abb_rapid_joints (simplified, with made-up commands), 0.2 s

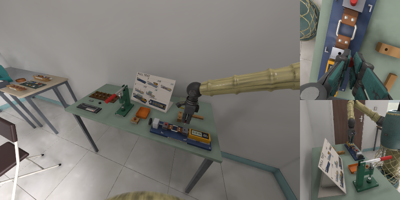R joints 131 38 46 118 -68 -63 -16, 643 -150 130, 1 0 -100, 98 -20 1, 10. Torso joints 600. Base. Camera 137 13 626, 81 13 -57, 16 -99 0
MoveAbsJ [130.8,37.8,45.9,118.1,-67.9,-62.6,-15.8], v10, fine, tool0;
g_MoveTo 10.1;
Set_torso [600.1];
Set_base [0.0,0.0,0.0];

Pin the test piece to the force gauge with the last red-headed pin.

MoveAbsJ [131.7,38.6,45.4,121.3,-68.4,-62.1,-13.9], v150, fine, tool0;
g_MoveTo 0.0;
Set_base [0.2,0.0,0.0];
